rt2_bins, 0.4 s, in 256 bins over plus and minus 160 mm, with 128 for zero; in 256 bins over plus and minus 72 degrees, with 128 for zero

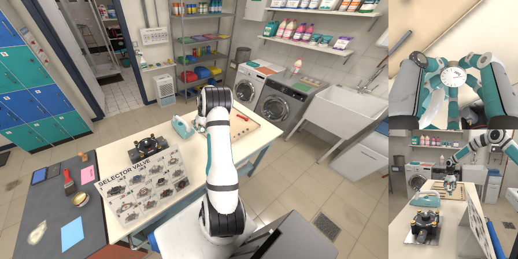R 591 -312 132, -1 -1 -100, 4 100 -1, 39, tips 0 -28 145, 27 -8 145, 16 22 145, -16 22 145, -26 -8 145. Base. Head -33 44. Camera 11 140 856, 59 -39 -70, -55 -83 0

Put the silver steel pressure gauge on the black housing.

0 127 191 138 128 128 157 215 128 128 128 128 128 128 128 128 128 128 128 128 128 128 128 128 128 128 128 128
